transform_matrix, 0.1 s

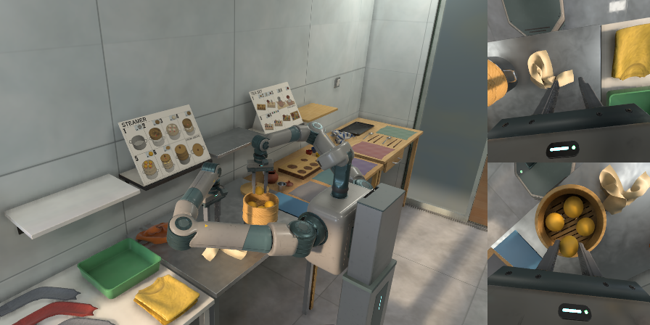R 530 -83 214, 0 -1 -100, 68 74 -1, 46. L 500 278 198, -1 0 -100, -4 100 0, 50. Base. Camera -549 1257 1126, 61 -68 -40, -74 -67 1
right matrix: -0.736 0.677 -0.003 0.530 0.677 0.736 -0.006 -0.083 -0.002 -0.006 -1.000 0.214; gripper: 0.046
left matrix: -0.999 -0.045 -0.005 0.500 -0.045 0.999 -0.001 0.278 0.005 -0.001 -1.000 0.198; gripper: 0.050
base: 0.000 0.000 0.000

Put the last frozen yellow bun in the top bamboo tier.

right matrix: -0.736 0.677 -0.003 0.530 0.677 0.736 -0.005 -0.082 -0.001 -0.006 -1.000 0.211; gripper: 0.044
left matrix: -0.999 -0.045 -0.005 0.500 -0.045 0.999 0.000 0.279 0.005 0.000 -1.000 0.197
